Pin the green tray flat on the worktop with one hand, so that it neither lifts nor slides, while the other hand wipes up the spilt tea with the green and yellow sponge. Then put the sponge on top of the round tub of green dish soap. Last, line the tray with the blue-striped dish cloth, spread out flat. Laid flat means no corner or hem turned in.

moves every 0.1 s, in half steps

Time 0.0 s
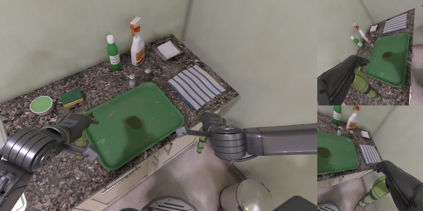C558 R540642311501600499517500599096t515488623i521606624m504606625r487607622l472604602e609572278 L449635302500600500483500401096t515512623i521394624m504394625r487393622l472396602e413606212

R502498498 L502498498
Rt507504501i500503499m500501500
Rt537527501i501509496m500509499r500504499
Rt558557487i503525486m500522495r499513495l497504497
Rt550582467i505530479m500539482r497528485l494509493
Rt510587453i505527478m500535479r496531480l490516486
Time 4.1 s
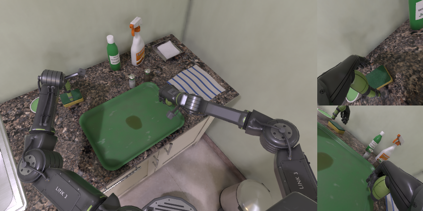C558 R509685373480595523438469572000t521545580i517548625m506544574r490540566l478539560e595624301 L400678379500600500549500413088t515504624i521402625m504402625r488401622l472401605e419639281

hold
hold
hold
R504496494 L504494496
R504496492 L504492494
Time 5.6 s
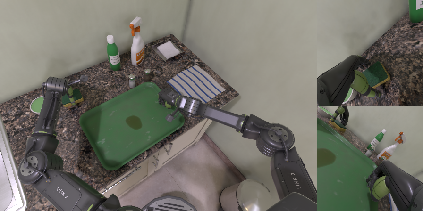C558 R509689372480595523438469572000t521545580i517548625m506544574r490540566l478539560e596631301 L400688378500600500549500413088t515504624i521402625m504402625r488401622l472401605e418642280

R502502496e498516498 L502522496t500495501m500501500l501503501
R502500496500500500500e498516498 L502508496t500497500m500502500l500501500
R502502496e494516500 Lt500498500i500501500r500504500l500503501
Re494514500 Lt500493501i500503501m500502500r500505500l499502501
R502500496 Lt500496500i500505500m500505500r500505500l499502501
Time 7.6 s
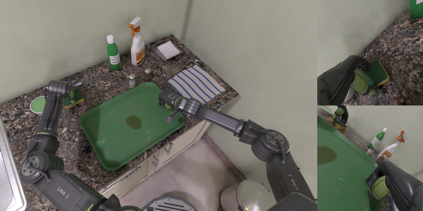C558 R509692372480595523438469572000t521545580i517548625m506544574r490540566l478539560e597640300 L400691378500600500549500413056t515492625i521420626m504421626r488422622l472421610e419643280

Lt501485499i500508499m500505499
Lt501481498i500510499m500506499l500502500
Lt500482498i500510499m500507499r500505500l500504500
Lt500484498i500510499m500507499r500507500l500505500
L502494498t499490499i500508499m500507499r500508500l500506500
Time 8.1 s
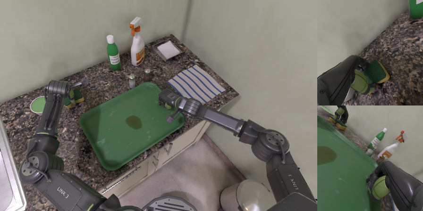C558 R509692372480595523438469572000t521545580i517548625m506544574r490540566l478539560e597640300 L400691378500600500549500413040t516482624i521428625m504427625r487427622l472427609e419643280

L500476498t499493499i500506499r500507499l500505500
L500454500t499495500i500504500m500504500r500506499l500504500
L500442500t499496500i500503500r500505499
L502442500t499496500l500502500
L502460498r501504500
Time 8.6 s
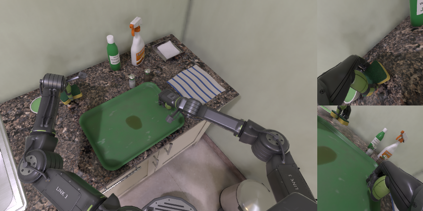C558 R509692372480595523438469572000t521545580i517548625m506544574r490540566l478539560e597640300 L399681379500600500549500413041t516486625i521429625m504430625r487432622l472433610e419640281

Ll501502500
Lt499494500i500503500
hold
Lt499494500
Lt499494499r500503499
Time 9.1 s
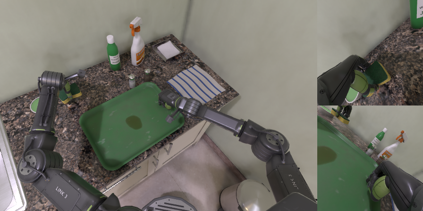C558 R509692372480595523438469572000t521545580i517548625m506544574r490540566l478539560e597640300 L399679379500600500549500413044t516488625i521429626m504430625r488433623l473434610e419639281

L508496493500504500500i500502499
R502500496 L525494482500512500500
L544494469500522500500
R502500496 L561494458502532500500
R502500496 L571494452502538500500
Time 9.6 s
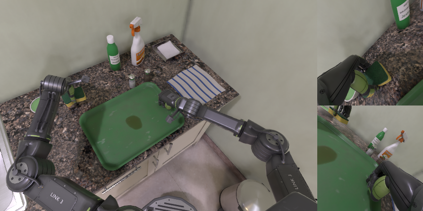C558 R509692372480595523438469572000t521545580i517548625m506544574r490540566l478539560e597640300 L408679373500600500535500407045t516489625i521428625m504430625r487434622l473434610e414638273

L575494449500540500500
R502500498 L575494449498540498500
R502502498 L575494451500540498500
L575494451500540498500
R500500496 L575496451500538500500
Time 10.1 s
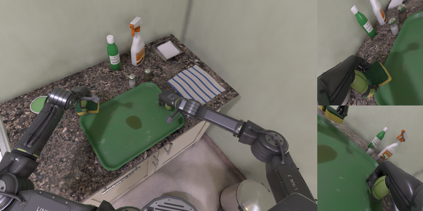C558 R509693372480595523438469572000t521545580i517548625m506544574r490540566l478539560e597640300 L427679360500600500499500400045t516489625i521428625m504430625r487434622l473434610e409629261

L575494451500538500500
L575496449500540498500
L575496449500540498500
L575496449498540500500
L571504452498536500500
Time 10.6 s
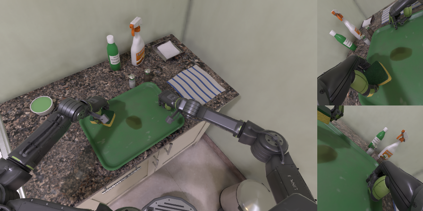C558 R509693372480595523438469572000t521545580i517548625m506544574r490540566l478539560e596640300 L447678346499600500464500407045t516489625i521428625m504430625r487434622l473434610e407623255

L565522458500528498500
L552538465500516498500
L536546474500508500500
L523542483
L513528491
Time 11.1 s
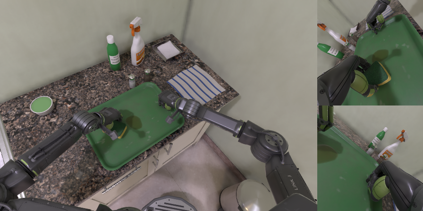C558 R509693372480595523438469572000t521545580i517548625m506544574r490540566l478539560e596640300 L459688338500600500451500413045t516489625i521428625m504430625r487434622l473434610e407623255

L504514496
hold
hold
hold
R502500498
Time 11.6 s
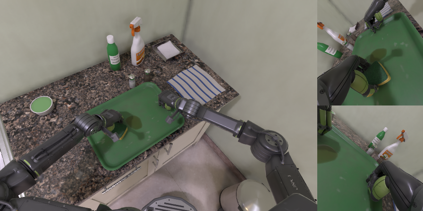C558 R509693372480595523438469572000t521545580i517548625m506544574r490540566l478539560e596640300 L459690337500600500451500413045t516489625i521428625m504430625r487434622l473434610e407623255

hold
R502502496
hold
R502502496i500499500
R502504498
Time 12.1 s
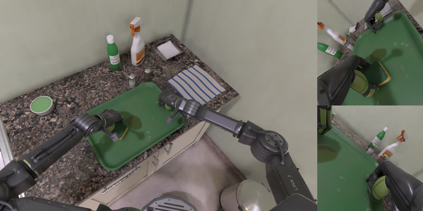C558 R509694372479595524438469572000t521545580i517549625m506544574r490540566l478539560e596641300 L459690337500600500451500413045t516489625i521428625m504430625r487434622l473434610e407623255

hold
R502506496
hold
R502508496i499500500
hold
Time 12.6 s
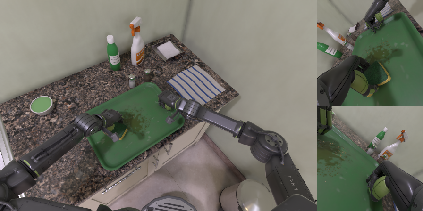C558 R509694372479595524438468572000t521544580i517547624m506544574r490540566l478539560e596641300 L459690337500600500451500413045t516489625i521428625m504430625r487434622l473434610e407624255

hold
L503498520
L505500540
L507500551
L505500550
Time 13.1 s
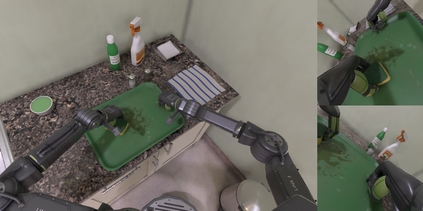C558 R509694372479595524438468572000t521544580i517548625m506544574r490540566l478539560e596641300 L460690345500600500451500413045t516489625i521428625m504430625r487434622l473434610e408630260

L507498551
L511498549
L527498544e521532545
L542498537e523528546
L550498533
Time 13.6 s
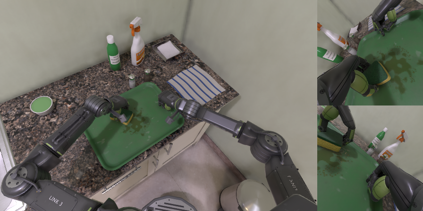C558 R509694372479595524438468572000t521544580i517548625m506544574r490540566l478539560e596641300 L465690357500600500451500413045t516489624i521428625m504430625r487434622l473434610e414641272

L550500533
L552498533
L550498533500500500500
L552498529
L551500521
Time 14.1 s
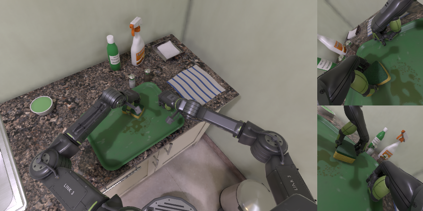C558 R509694372479595524438468572000t521544580i517548625m506544574r490540566l478539560e596641300 L478691366500600500451500413045t516489624i521428625m504430625r487434622l473434610e423648284

L546498495
L540498466
R502508496 L533498450
L525498447
Ri500499499 L499498454
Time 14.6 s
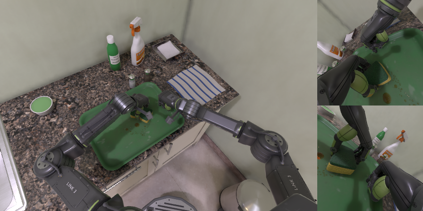C558 R509694372479595524438468572000t521544580i517548625m506544574r490540566l478539560e596641300 L488691359500600500451500413045t516489624i521428625m504430625r487434622l473434610e423649284

L468498460
L452498463
Ri499502501 L450498463
Ri500498500 L452498463
Ri499502501 L454496463
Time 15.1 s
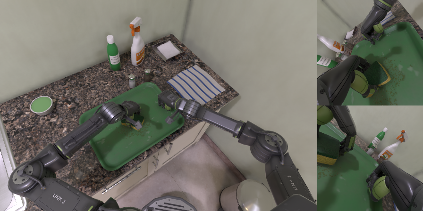C558 R509694372479595524438468572000t521545580i517548625m506544574r490540566l478539560e596641300 L477691349500600500451500413045t516489624i521428625m504430625r487434622l473434610e414641272

Ri500498499 L456496461
L464498460
L493498455
Ri500499500 L521498453
Ri499500500 L537498454
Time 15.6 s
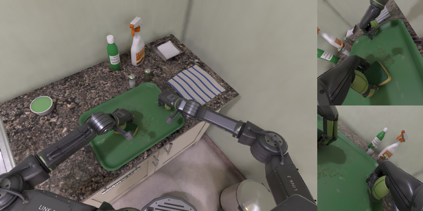C558 R509693372479595524438468572000t521545580i517548624m506544574r490540566l478539560e596641300 L472691338500600500451500413045t516489624i521428625m504430625r487434622l473434610e409632261

Ri500499500 L543498461
L545498489
L549498517
L552498533
L552498535
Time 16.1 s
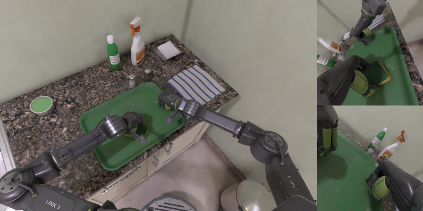C558 R509694372479595524438468572000t521544580i517547624m506544574r490540566l478539560e596641300 L484691337500600500451500413045t516489624i521428625m504430625r487434622l473434610e412640268

L552498535
L550498533
L548494531
L540488527e531518542
L517470511e513496521
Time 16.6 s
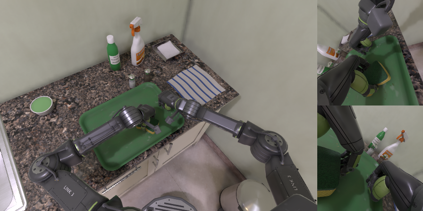C558 R509694372479595524438468572000t521544580i517547624m506544574r490540566l478539560e596641300 L496690346500600500450500413045t516489624i521428625m504430625r487434622l473434610e422650282

L494452494e494480500
L485444485e487476491
L485452485e487478491
L493470492e492486496
hold
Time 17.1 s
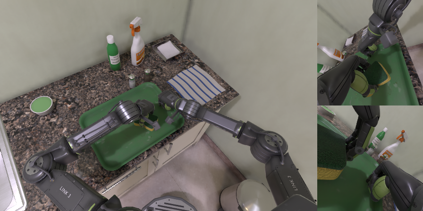C558 R509694372479595524438468572000t521544580i517548625m506544574r490540566l478539560e596641300 L493679344500600500451500413045t516489624i521428625m504430625r487434622l473434610e419645281

hold
hold
Ri499500500
hold
hold
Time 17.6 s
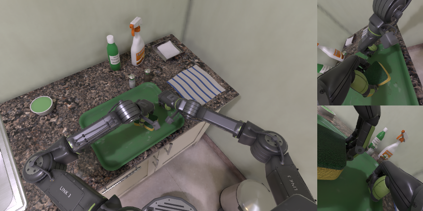C558 R509694372479595524438468572000t521544580i517548624m506544574r490540566l478539560e596641300 L493679344500600500451500413045t516489624i521428625m504430625r487434622l473434610e420645281

L502500500
hold
hold
L500498498
hold
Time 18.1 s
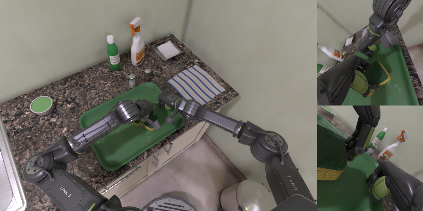C558 R509694372479595524438468572000t521544580i517548624m506544574r490540566l478539560e596641300 L493679344500600500450500413045t516489624i521428625m504430625r487434622l473434610e420645281

L488496499500496500500
R504504498i500501500 L466494504500488500500
L443494506500484500500
R502500498 L429492508500482500500
R502498496i499502501 L425490509502480500500
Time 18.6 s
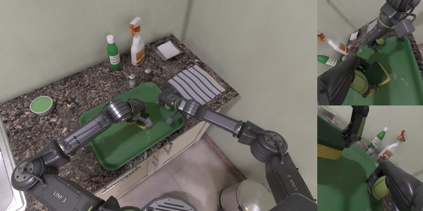C558 R509694372479595523438469572000t521544580i517547624m506544574r490540566l478539560e596641300 L482678346500600500460500408045t516489624i521428625m504430625r487434622l473434610e415641275

R502496496 L427492509500478500500
R504482496 L427492509500478500500
R502458498 L425492509500480502500
R504436496500502500500i500501500 L427490507502480502500
R510424493498504500500 L427492507502480502500
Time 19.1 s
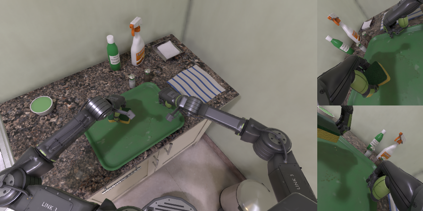C558 R509686372480595523438469572000t521544580i517547624m506544574r490540566l478539560e598636301 L462677349500600500478500402045t516489624i521428625m504430625r487434622l473434610e410633265

R529420484496508500500i500501500e534462500 L425492507500480500500
R550424471496514498500 L427492509500480500500
R569430462494520498500i500502501 L429490510500478500500
R577436459492522498500i500502501 L427492509500478502500
R581442455490524497500 L427492507502480502500
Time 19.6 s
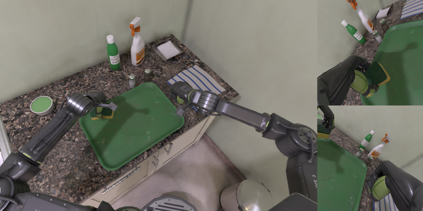C558 R523668365484596522449473582000t521544580i518547624m506544574r490540566l478539560e612625299 L442675353500600500498500400045t516489624i521428625m504430625r487434622l473434610e408628260

R583450453490524497500 L427492507502480500500
R589460452490524497500 L425492507500480500500
R593472450490522497500 L425492509500480502500
R595480448490522497500 L427492509500480502500
R595488448490522497500 L429492510500478500500
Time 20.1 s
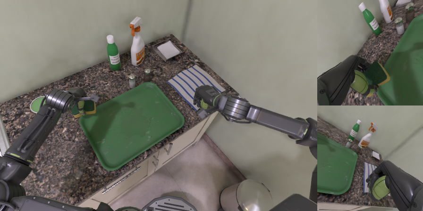C558 R547658352491598517467481593000t521544580i518548625m506544574r490540566l478539560e632618291 L422674356500600500516500401045t516489624i521428625m504430625r487434622l473434610e408626258

R595492448492520498500 L429492508500478500500
R597494448492520498500 L427492507500480502500
R597494448490522497500 L427492507502480502500
R597494448490522497500 L427492507502480500500
R597494448490520497500 L431492508500480500500
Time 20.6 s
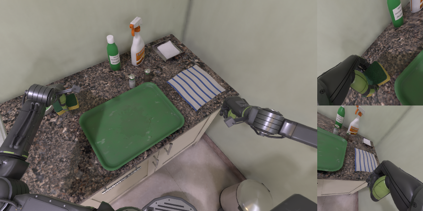C558 R572656338495599511486488598000t521544580i518548625m506544574r490540566l478539560e649616277 L402673359500600500535500406045t516489624i521428625m504430625r487434622l473434610e408628260

R597494448490520497500 L441494506500484502500
R597494448490522497500 L460494503500488502500
R595492448492522498500
R595492448492520498500 L498496498
R597494448492520498500e539500420
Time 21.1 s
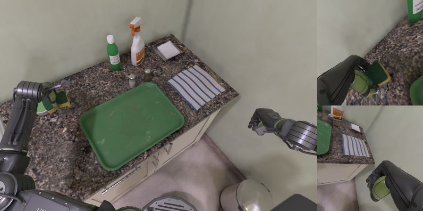C558 R597655324498600505505495600000t521544580i518548625m506544574r490540566l478539560e664616257 L393672361500600500543500410045t516489624i521428625m504430625r487434622l473434610e409630263

R585494455492518498500e530500430
R566496464494514498500e522502443
R542496477496510498500
R519498489
R506498498498500500500
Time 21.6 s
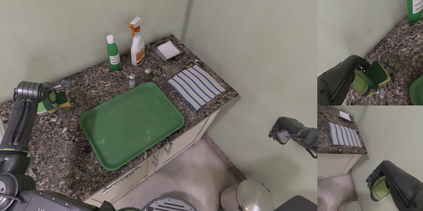C558 R612654316500600500517500599000t521544580i518548625m506544574r490540566l478539560e669617244 L393672361500600500543500410045t516489624i521428625m504430625r487434622l473434610e409631263

hold
hold
R500498496
hold
L502494496
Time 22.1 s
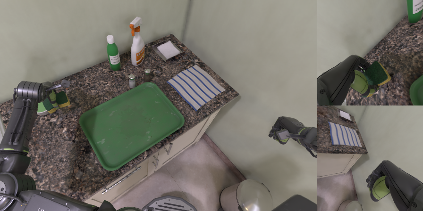C558 R612654316500600500516500599000t521544580i518548625m506544574r490540566l478539560e669616244 L393672361500600500543500410045t516489624i521428625m504430625r487434622l473434610e409630263

hold
hold
hold
R477504511504494500500 L518498497500508500500
R450512525506488502500 L536500498500516500500
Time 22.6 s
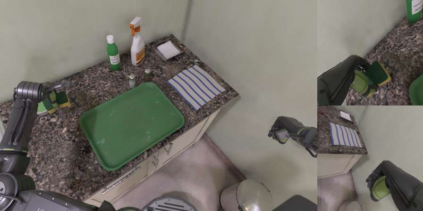C558 R610654317500600501515499599000t521544580i518548625m506544574r490540566l478539560e668616246 L394672361500600500541500409045t516489624i521428625m504430625r487434622l473434610e409630263

R427518538506482502500 L544502497500518500500
R415522545508478502500 L546502497500518500500
R407522546510474503500 L546500497500520500500
R405522546510474503500 L546500497500520498500
R407522546510476503500 L546500495500520500500
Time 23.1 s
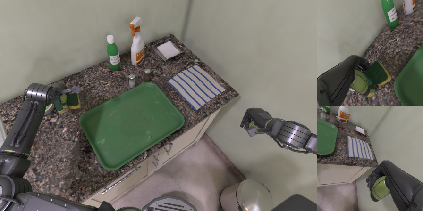C558 R587660330497600507494493600000t521544580i518548625m506544574r490540566l478539560e659618266 L406673360500600500525500403045t516489624i521428625m504430625r487434622l473434610e408629261

R407522546510476503500e445510571 L546502497500520500500
R407522548512476505500e444512565 L546502497500518500500
R407522548512476505500 L546500497500518498500
R409522546510474503500 L546500495500520498500
R407520548510474503500 L546500497502520500500
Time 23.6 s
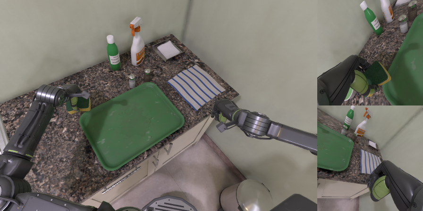C558 R562667343492599514472484595000t521544580i518548625m506544574r490540566l478539560e644622283 L418674360500600500507500400045t516489624i521428625m504430625r487434622l473434610e408628260

R407520548510476505500 L546502497502520500500
R409522548510476505500 L546502497500518500500
R409522548512476503500 L546502497500518500500
R409522548512476503500 L548502497500520500500
R409522548510476505500 L548502495500520498500
